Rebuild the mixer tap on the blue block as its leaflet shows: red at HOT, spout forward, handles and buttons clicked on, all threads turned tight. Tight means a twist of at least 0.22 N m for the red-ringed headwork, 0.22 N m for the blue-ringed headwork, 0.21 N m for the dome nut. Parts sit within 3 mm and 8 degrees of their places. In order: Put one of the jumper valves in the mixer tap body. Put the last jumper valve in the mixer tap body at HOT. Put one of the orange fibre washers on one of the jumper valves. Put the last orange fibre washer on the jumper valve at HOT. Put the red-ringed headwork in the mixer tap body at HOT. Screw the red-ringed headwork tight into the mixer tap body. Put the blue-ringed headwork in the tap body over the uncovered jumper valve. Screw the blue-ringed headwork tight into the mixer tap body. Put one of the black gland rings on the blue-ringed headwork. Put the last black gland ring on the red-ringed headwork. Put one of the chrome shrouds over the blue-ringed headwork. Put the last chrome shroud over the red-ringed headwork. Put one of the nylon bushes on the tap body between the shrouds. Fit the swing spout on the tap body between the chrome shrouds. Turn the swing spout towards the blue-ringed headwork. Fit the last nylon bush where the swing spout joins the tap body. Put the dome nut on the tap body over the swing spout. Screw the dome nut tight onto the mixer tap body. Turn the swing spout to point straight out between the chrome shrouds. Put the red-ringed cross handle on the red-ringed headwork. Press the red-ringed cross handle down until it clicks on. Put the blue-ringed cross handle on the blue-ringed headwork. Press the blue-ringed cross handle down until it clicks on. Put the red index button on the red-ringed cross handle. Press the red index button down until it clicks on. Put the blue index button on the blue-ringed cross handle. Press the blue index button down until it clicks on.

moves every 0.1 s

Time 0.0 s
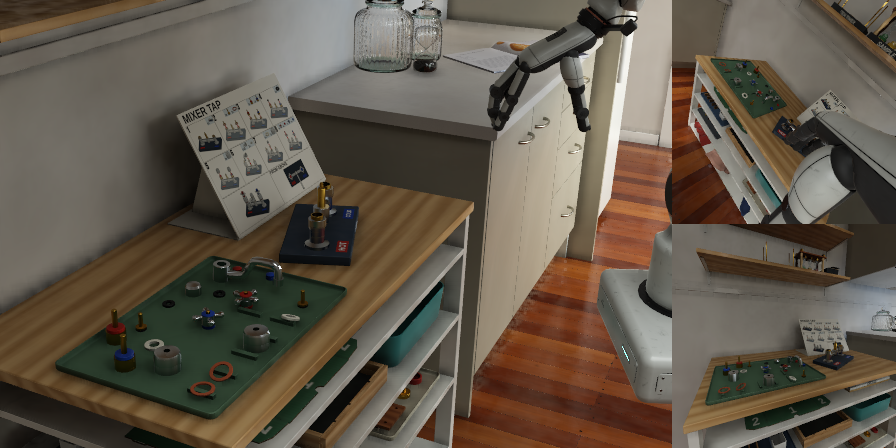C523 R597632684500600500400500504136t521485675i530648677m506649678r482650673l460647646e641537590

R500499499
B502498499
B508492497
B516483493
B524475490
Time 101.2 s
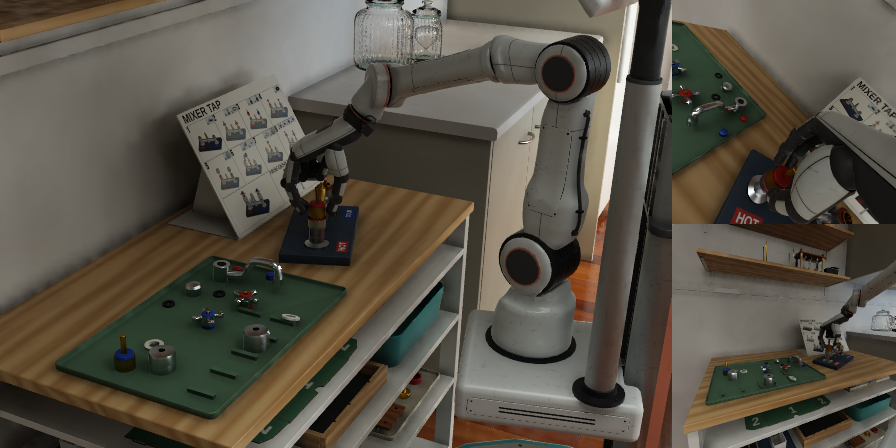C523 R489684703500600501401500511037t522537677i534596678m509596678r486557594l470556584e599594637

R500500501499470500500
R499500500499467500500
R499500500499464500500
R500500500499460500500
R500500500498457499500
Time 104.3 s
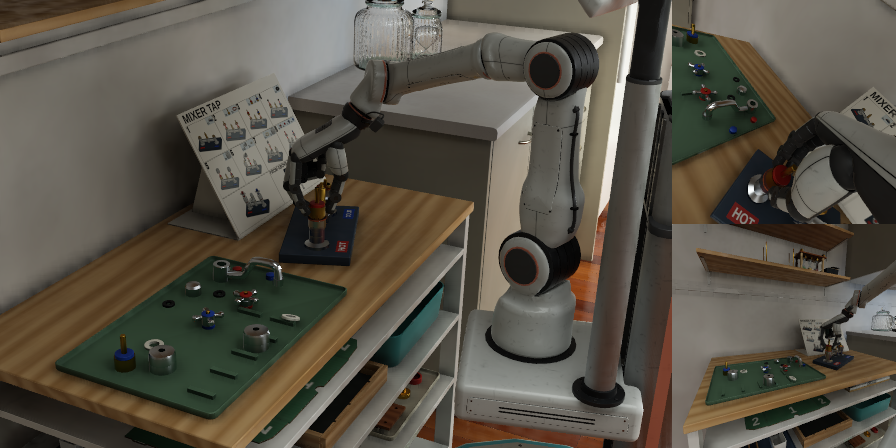C523 R489684703500600499400500505025t521541677i534589678m509586678r486558585l470558577e596594640

R502499498502526500500m500491496r500501496l500501497
R502499498501524500500
R502499499501522500500r499501497l500501497
R501499499501521500500
R501499498501521500500i498490497r499502498
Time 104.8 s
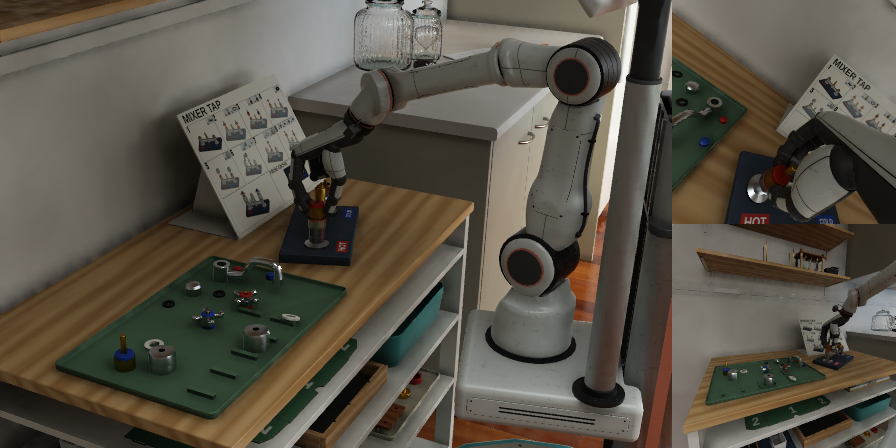C523 R490684703499600500412500548025t521541677i534589678m509587678r486559581l469559573e604594634

R501499498501521499500
R501500498501521499500
R501500499500523499500
R501499499500524499500
R501499499501528499500
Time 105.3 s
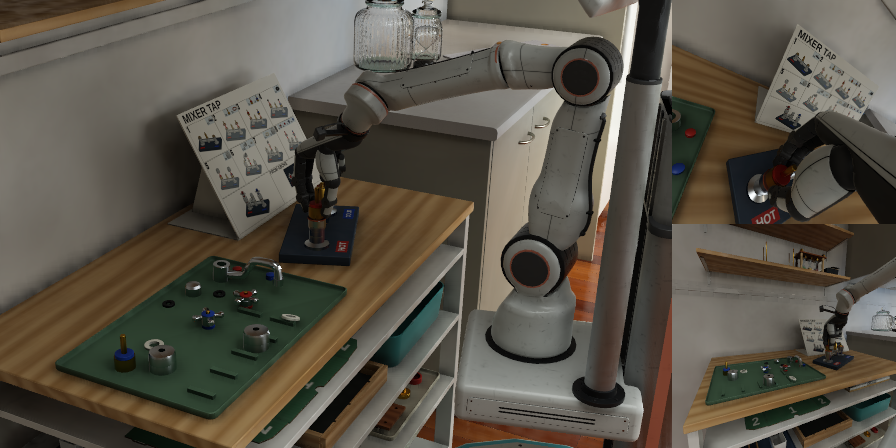C523 R490684703499600499439500579025t521541677i534589678m509587678r485560580l469559572e605594636

R501499499501532499500
R501499499500537499500
R500499499500543499500
R500499499500547498500
R500499499500547498500
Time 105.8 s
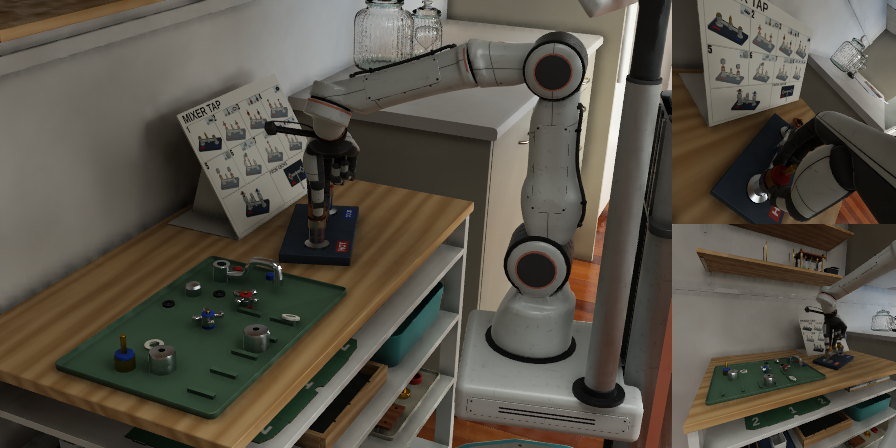C523 R490684702498600500508500600025t522541677i534589678m509586678r485560580l469559572e590594642

R500499499500547499500
R500499500500546499500
R500499500499545498500
R500499500499544498500
R500500500499542499500
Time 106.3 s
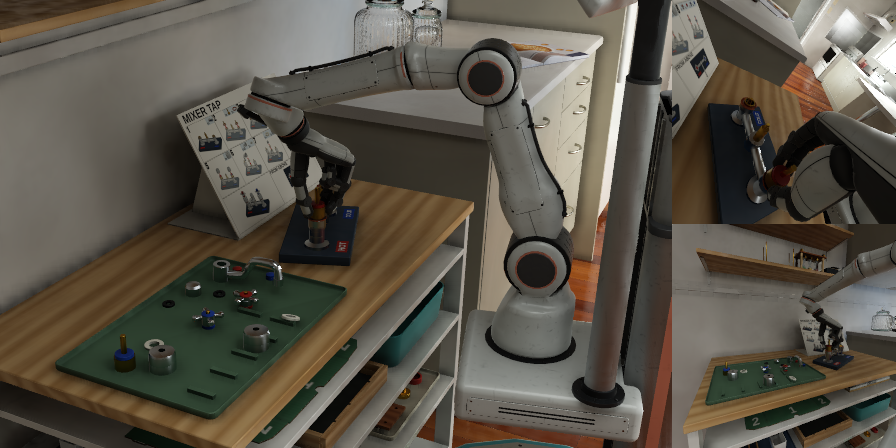C523 R490684702499600501581500559025t522541677i534589678m509586678r485560580l469559572e564600650

R501500500499539500500
R501499500499530500500
R501499500499514499500
hold
Rt502515496i499492497m499493497r500501499
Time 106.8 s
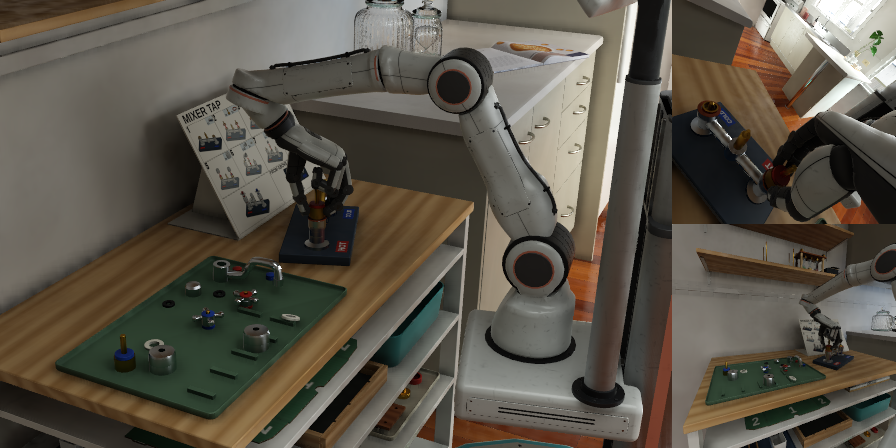C523 R490684702500600501598500521025t522540677i534588678m509585678r486560580l469559572e555604655

R501499501500500500500t502516495i499491497
Rt501508498i499496499m500496499
Rt500501500i500500501m501500500r500499500
R501499500500499500500t500499500i500501500m501501500
R501499500500497500500t500499500i500502500m500502500
R501500500500489500500t500499500i500503500m500502500
R502500500500476500500t500498500i500503500m500503500
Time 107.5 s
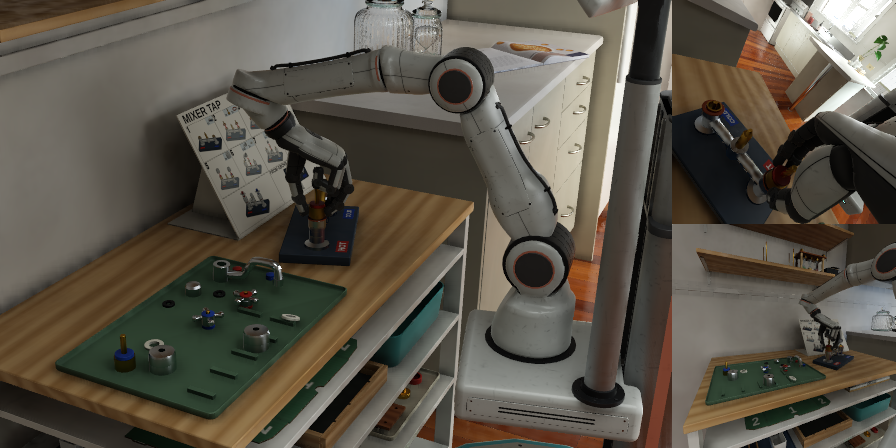C523 R490685702500600501596500528030t521538677i534591679m509588678r486560580l469559572e556604655

R502499500500465500500t500495500i500505500m500509500r500499505l501498505
R501498500500459501500t500497499m500509499l500498505
R501498500500457501500t500500499m500505500r500496506l501497505
R502498500500455501500t500503500r500499508l501499506
R501499500501454501500r500499506
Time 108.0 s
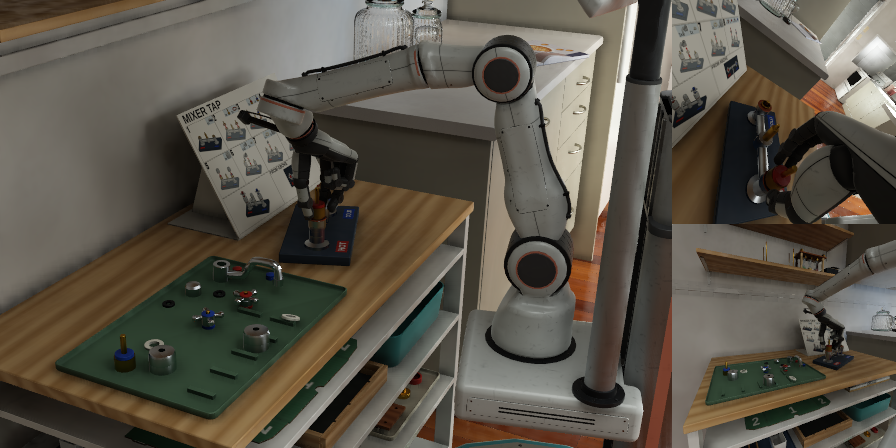C523 R490685703500600500551500586039t521535676i534596679m509596678r486556588l470556579e575596646

R501498500501453501500r500501505l500500505
R501498500500453501500r500500503
R501499500500452501500l500500502
R501499500500456502500
R500498500500464502500l501500501
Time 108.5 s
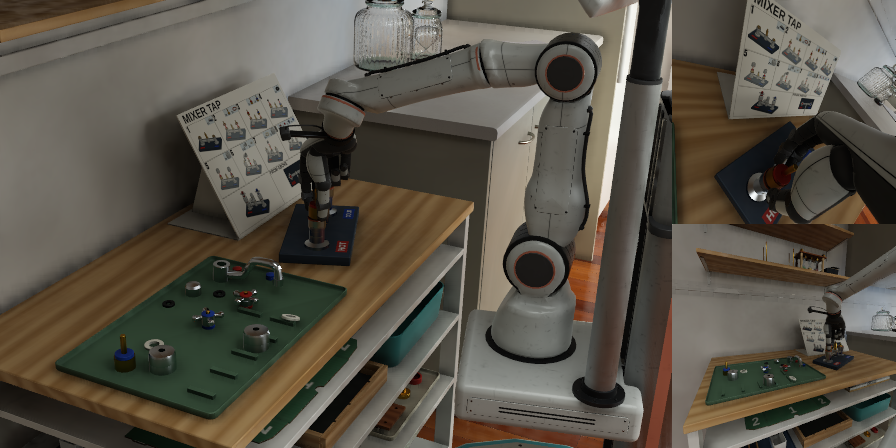C523 R490685702501600499465501594037t521537677i534596679m509596678r486557593l469556584e600594639

R500498500500469502500
R501499500500472502500
R501499501500475502500
R501499501500477501500
R500499501500479501500
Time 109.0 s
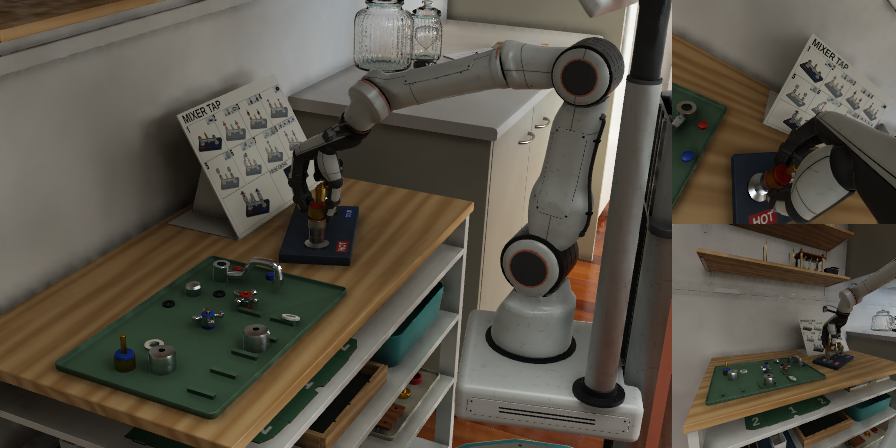C523 R490684702501600500423500564037t521537677i534596679m509596678r486557594l470556585e605595635

R500499501500480501500
R500499500499480501500
R500499500499479501500
R500499500499479501500
R500500500499477501500
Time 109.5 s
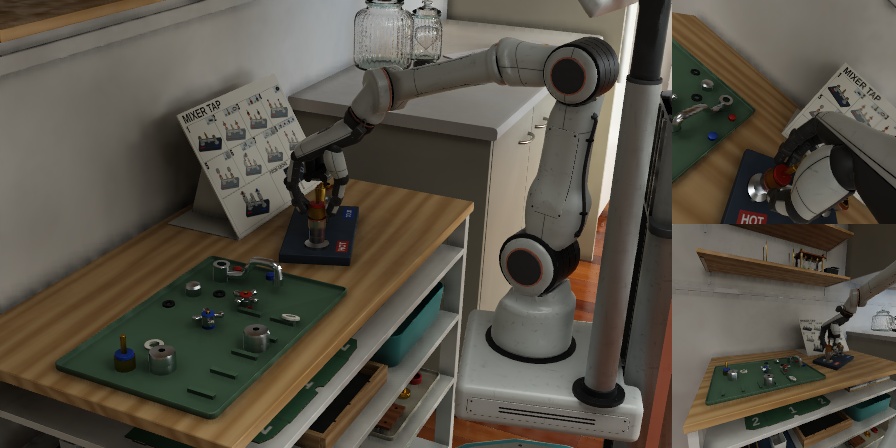C523 R490684703500600501405500530037t521537677i534596679m509596678r486557594l470556585e602594635

R500500500499474500500
R499499500499472500500
R499499500499469500500
R500500500498465500500
R500500500498461500500
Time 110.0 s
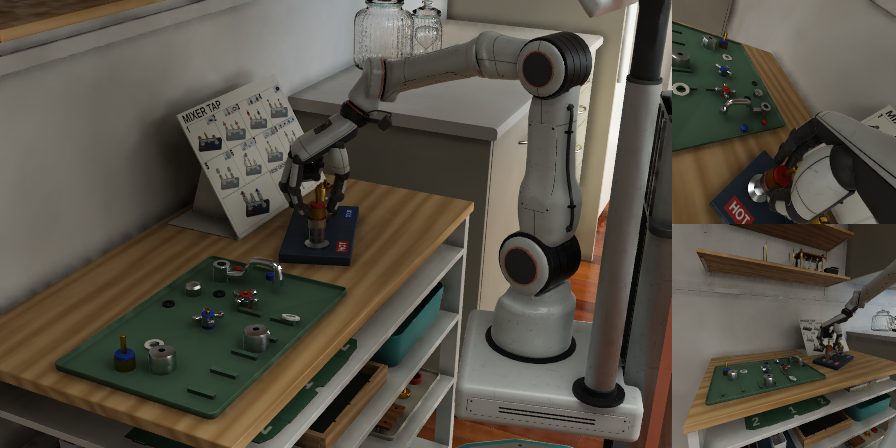C523 R490684703500600502403501474037t521537677i534596679m509596678r486557594l470556585e591594645

R500500500498458500500
R500500499498456499500
R500500500498455499500
R500500500498457499500
R500500499499461498500
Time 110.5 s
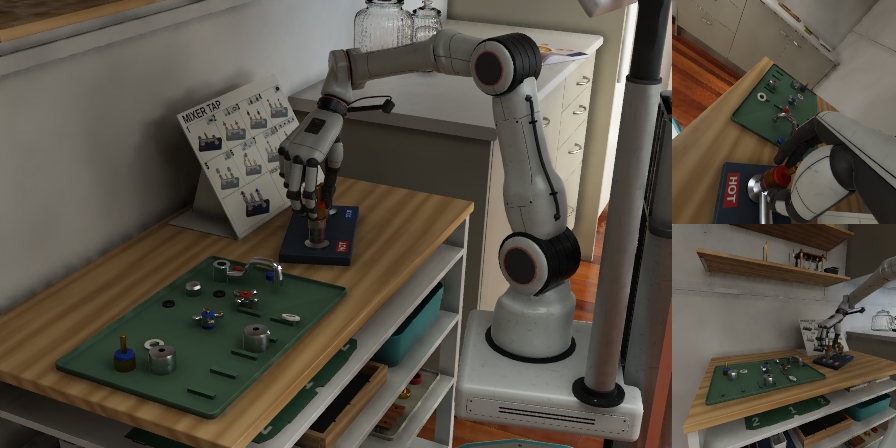C523 R490684703499600501453501412037t521537677i534596679m509596678r486557594l470556585e574599662

R500500498499465498500
R500500499499478498500
R500500500499492498500
hold
hold
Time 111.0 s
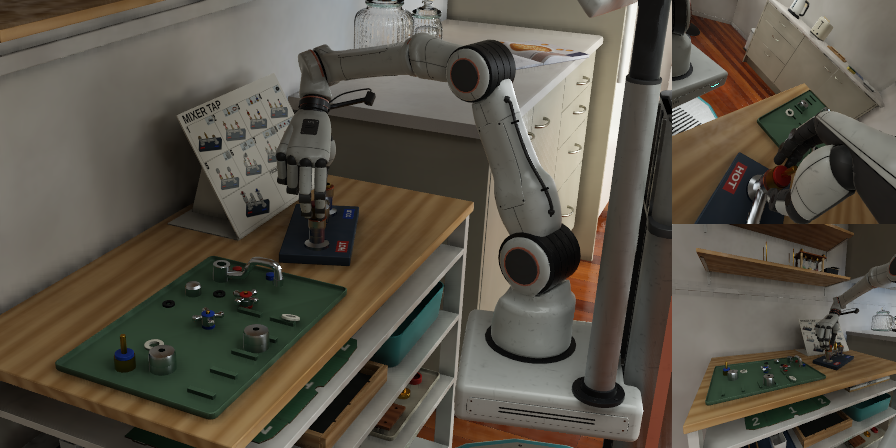C523 R490685702500600501486501401037t521537677i534596679m509596678r486557594l470556585e566603668

R501500499
hold
Rt500506500i500493500m500495500
hold
Rt500501500i500493500m500495500
Ri500493499m500495500
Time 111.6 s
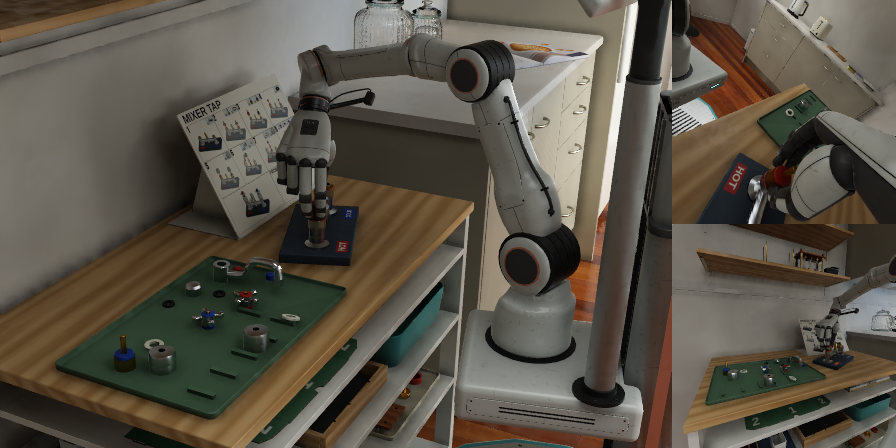C523 R490685702500600501485501401030t521539677i534590679m509591678r486557594l470556585e565603668

R501499499500502500500i499498499m500495500
R501499500500504500500m500494500
R501499500500511500500t500507499i499496499m500499499
R501500501500523500500t501513497i499493498m499496497r500501497l500500497
R501499501501534500500t502519496i499490498m499494497r500500496l501500496
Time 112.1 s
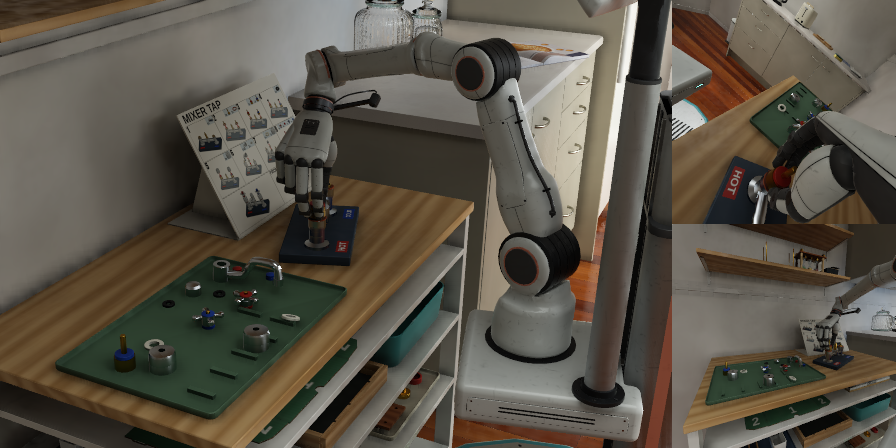C523 R490685702501600500467501406027t520539677i534588678m509588678r486557593l470556584e569601666

R501499501501540501500t503518495m499493497r500500496
R501499500501543502500i498489497m500493497r500500496l501501496
R501499500501545502500r500500496
R501500500501544501500r500501496l501501497
R502499501501542501500m500494498r500501496l500501497
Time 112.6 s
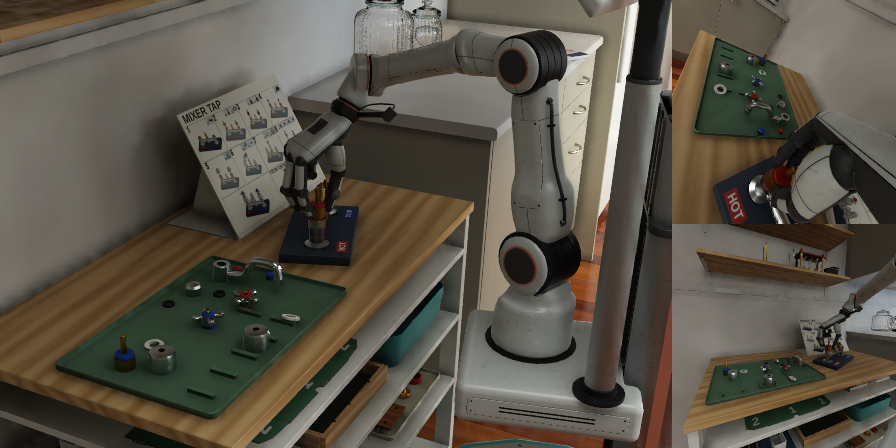C523 R489685702502600499409501458025t520541676i534587678m509587677r486557586l470557578e586595650

R502499501502538501500
R502499500502534501500r499501496l500501497
R502500500502531501500
R502500500502528500500r499501497l500501497
R502499500502525500500
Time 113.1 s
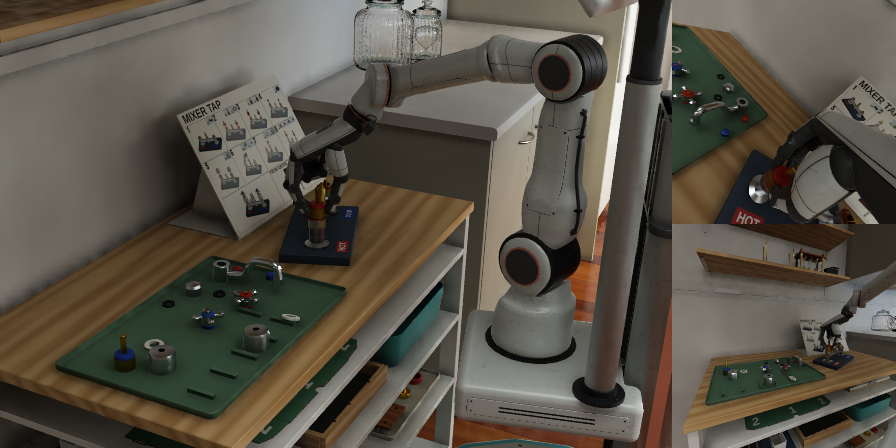C523 R489684703500600499402501519025t520541676i534588679m509588678r486559581l469558574e599594637

R502500500502523500500r500502498l500501498
R502500500501522500500
R502500500501521500500
R502500500501520499500
R502500500501521499500
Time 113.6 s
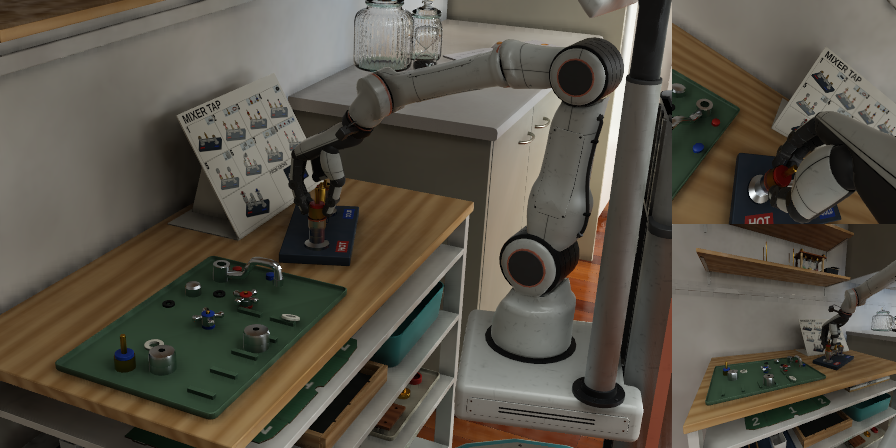C523 R489684703499600499418500557025t521542676i535588679m509588678r486560580l469559572e605595634

R502500500501522499500
R502500500501523499500
R502500500501526499500
R502500500500530499500
R502500500500533499500
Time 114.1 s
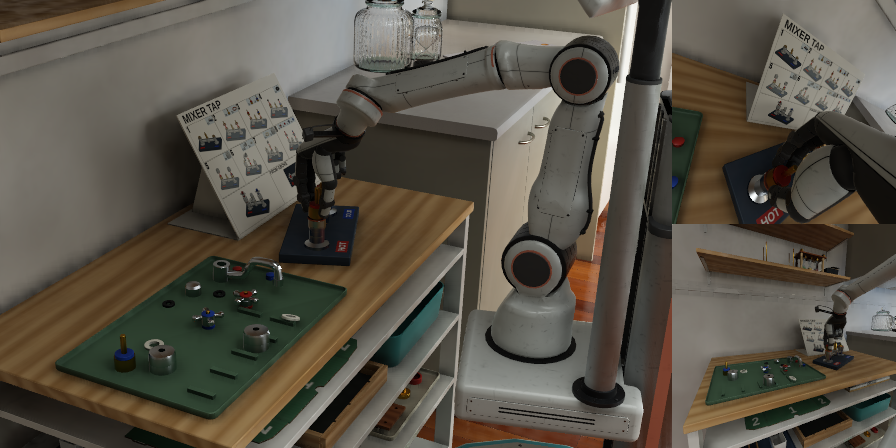C523 R489684703498600499453500588025t521542676i535588679m509588678r486560580l469559572e603594637

R502500500501539499500
R502500500501545498500
R501500499500547498500
R501500499499546499500
R501500499499546499500
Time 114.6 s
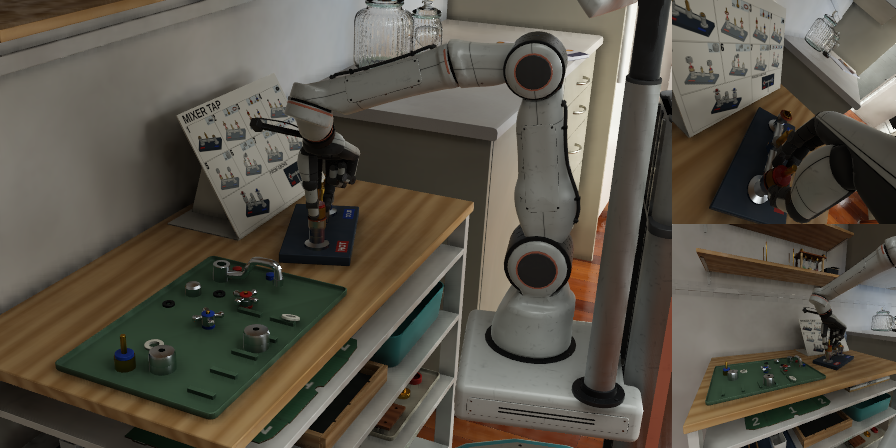C523 R490684702498600501532500595025t522541676i535588679m509587677r486560580l469559572e583595644

R501500499499546498500
R501500499499544498500
R501500499499543499500
R502500499499540499500
R501500499499536499500
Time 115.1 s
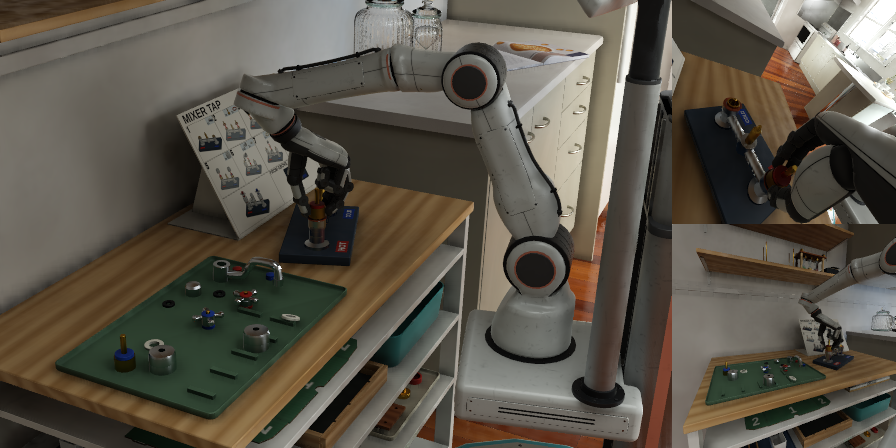C523 R490685702499600502592500540025t522541676i535588679m509587677r486560580l469559572e559602653

R501500499499523500500
hold
Rt501513497m500495498r499501499
Rt501515497
Rt501513497i498490497r500501500
Rt500505499i499496499m500498499r501500500
Rt500500499i500501500m500501500
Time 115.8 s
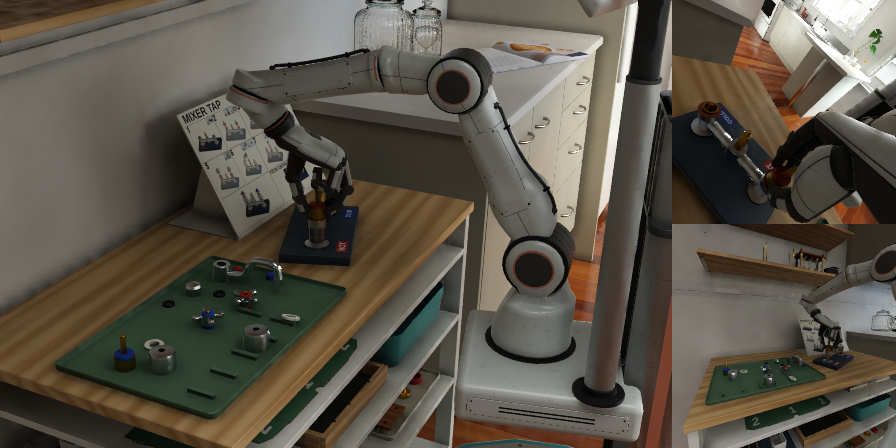C523 R490685702500600502598500520026t521540677i535588679m509587678r486561579l469559572e555605656

R502500499499498500500t500499500
R502500499499494500500t500498500i500502500m500502500
R501499500500483500500t500498500i500502500m500503500
R501499500500470500500t500496500i500506500m500507500r499499502l500499501
R502499500500462500500t500496500i499507499r499498506l500498505
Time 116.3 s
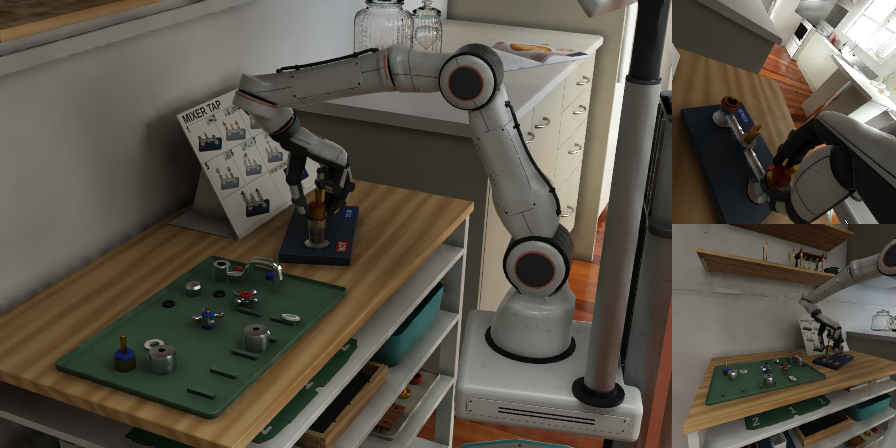C523 R490685702500600500587500550036t521536676i535593679m509593678r486560580l469559572e560602652

R502498500500458500500t500498500i499504499r499498505l501496506
R501498500501455501500t500501500r500498509l501498507
R501498500501454501500t500503500
R501498500500453501500r500499506l501500504
R500498501500453501500
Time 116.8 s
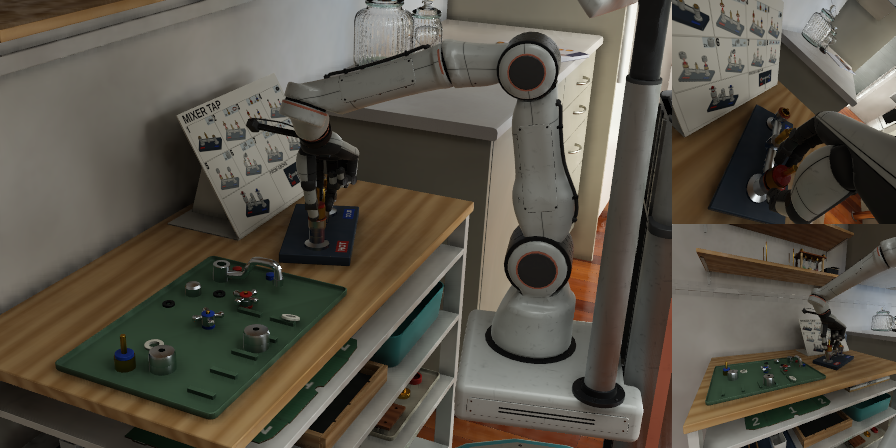C523 R490685703500600499519500598037t521537677i534596678m509595678r486557591l469556581e582595644

R500498501500452501500r500500503l501500502
R501499500500453501500l500500503
R501498500501458502500
R501498500501465503500
R500498500500470502500
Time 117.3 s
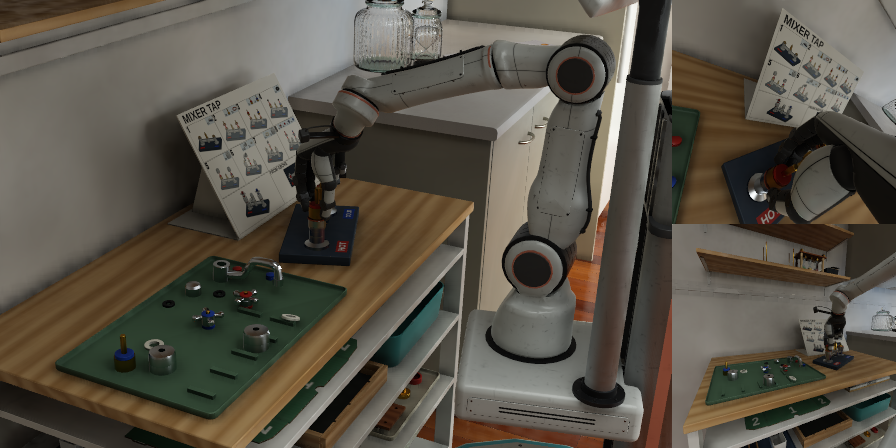C523 R490685702501600500445500583037t521537677i534596678m509595678r486557594l469556585e603594637

R500499500500473501500l501500500
R500499501500476501500
R501498501500478502500
R501498501500479502500
R500499501500480501500
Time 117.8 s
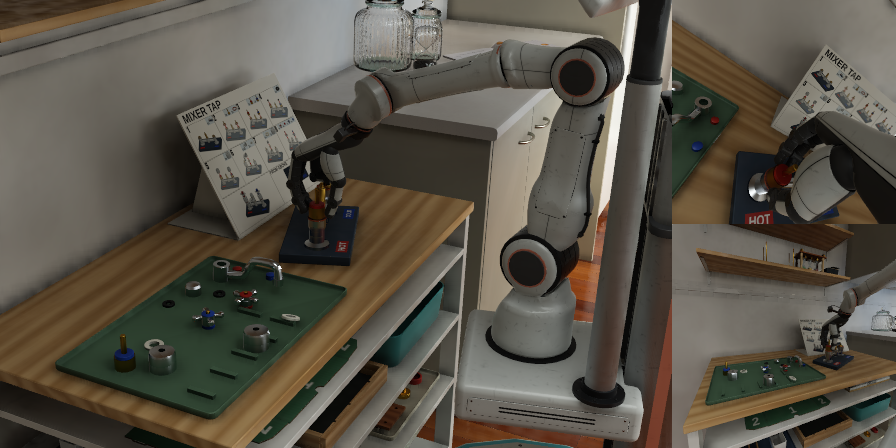C523 R490685703500600501415500552037t521537677i534596678m509595678r486557594l470556584e605595634

R500499501499480501500
R500499501499479501500
R500499501499478501500
R500500500499476500500
R499499500499473501500
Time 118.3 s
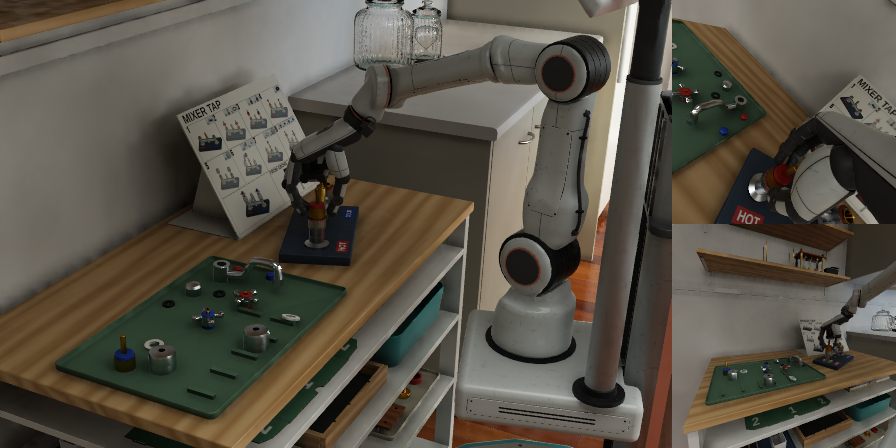C523 R490685703501600501401501512037t521537677i534596678m509595678r486557594l470556584e599594637

R499499500499471501500
R500499500499468500500
R500500500499464500500
R500500500499460500500
R500500500499457500500
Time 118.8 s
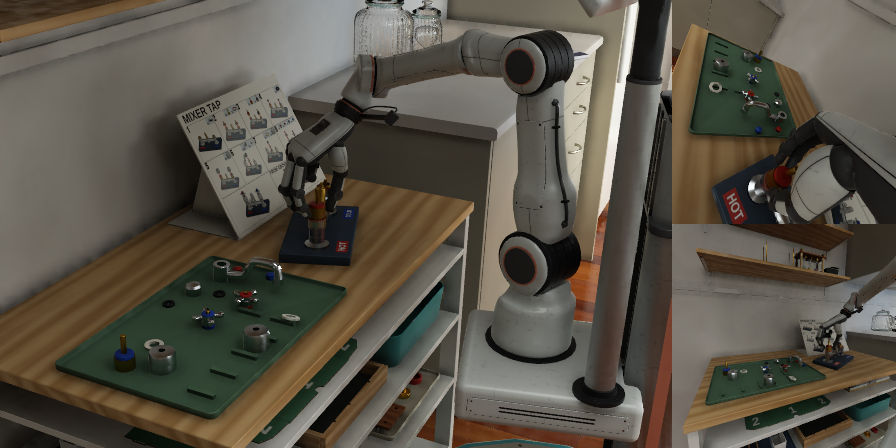C523 R490685702500600502415501447037t521537677i534596678m509595678r486557594l470556584e587595650

R500500500499455499500
R500500500498456498500
R500500500498459498500
R500501500499461498500
R500500499499469498500
